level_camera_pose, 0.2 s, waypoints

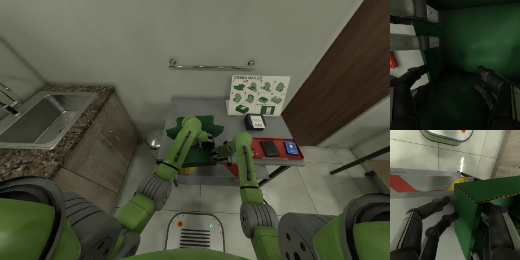R 135 743 364, -34 93 12, -94 -33 -9, 24, tips 18 -16 145, 18 24 145, -18 24 146, -18 1 146. L 56 698 436, 29 94 19, -95 30 -3, 87, tips 19 48 147, 18 -55 145, -18 -48 146, -18 48 147. Base. Camera 1573, 0 79 61, 100 0 0
R534686341466593512406467491024t500500500i500500500m500500500r500500500 L514675359529594519405530497087t500500500i500500500m500500500r500500500 B500500500

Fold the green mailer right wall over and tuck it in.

R534686341466593511406467491023t500500501i500499500m500495499r500505497 L514676359523596518403524496041i500546494m500499500
